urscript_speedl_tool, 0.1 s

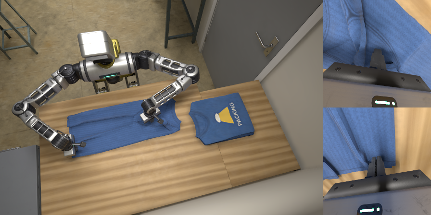R -460 1205 227, -1 100 3, 23 3 -97, 2. L -28 1203 402, 6 100 -4, -83 3 -56, 0. Base. Camera 1223, 2 93 38, 100 -3 0

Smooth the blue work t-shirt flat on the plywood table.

speedl(in_tool([0.003, -0.024, -0.002, -0.13, 0.02, 0.00]), a=5) # right
rq_move(221) # right
speedl(in_tool([-0.002, -0.023, 0.006, -0.12, -0.02, -0.01]), a=5) # left
rq_move(213) # left
set_base([0.000, 0.000, 0.00])
